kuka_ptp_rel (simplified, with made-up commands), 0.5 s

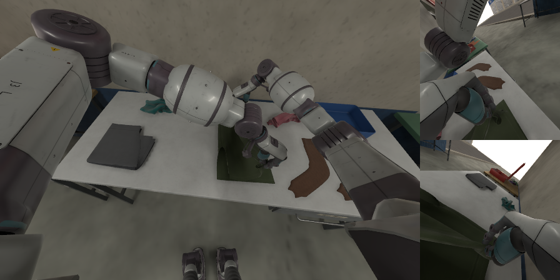R joints 68 34 -43 66 86 -80 -66, 804 -245 899, 0 -1 -100, 14 99 -1, 0, tips 25 55 150, 39 71 155, 7 66 153. L joints 110 7 -115 112 82 -29 3, 396 -265 944, -1 -1 -100, 24 97 -1, 0, tips 15 -54 151, 30 -62 152, 9 -71 158. Torso joints 521. Base. Head -6 54. Camera 157 -7 1484, 58 -6 -81, -10 -100 0

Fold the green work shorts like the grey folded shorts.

R: PTP_REL {A1 0.38, A2 -0.39, A3 -0.10, A4 0.66, A5 -0.32, A6 -0.16, A7 1.16}
L: PTP_REL {A1 1.02, A2 1.98, A3 0.38, A4 1.81, A5 0.47, A6 -0.44, A7 0.06}
